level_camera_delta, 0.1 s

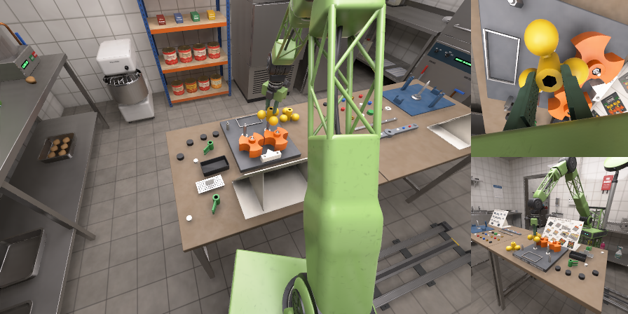R 180 607 813, 0 100 -1, 75 0 -66, 33. Base. Camera 772, 0 77 64, 100 0 0

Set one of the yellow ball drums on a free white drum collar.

R500509500500500500467 B500500500
